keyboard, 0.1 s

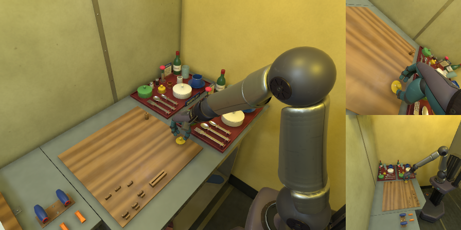R 37 656 611, 0 100 0, -75 0 66, 28, tips 15 25 124, 24 68 126, 6 68 125, -10 40 66, -21 39 60. Base. Camera 707, 0 67 74, 100 -1 0

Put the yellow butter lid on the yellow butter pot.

> f4 x7 thumb 0 1 0 index 0 -3 0 middle 0 -2 0
